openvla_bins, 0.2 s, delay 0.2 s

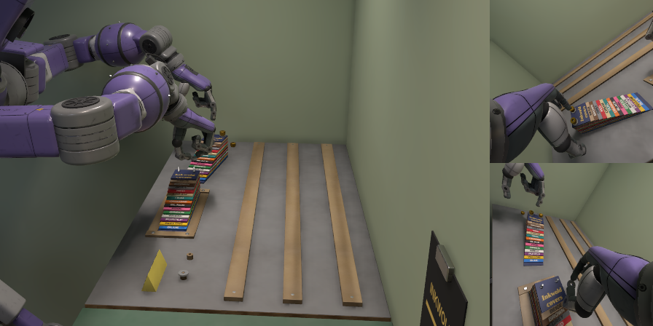R -114 -7 1319, -3 93 38, 81 -20 55, 5, tips 18 32 107, 18 60 108, 7 45 65, -10 42 57. L -129 -128 1580, 0 93 35, -100 -2 7, 48, tips 15 -3 124, 15 -90 126, 6 -44 74, -10 -40 66. Base. Camera 558, 0 -94 -35

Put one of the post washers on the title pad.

129 133 132 128 128 128 0 128 128 128 128 128 128 128 128 128 128 128 128 128 128 128 128 128 128 129 128 128 128 128 128 128 128 128 128 128 128 128 128 128 128
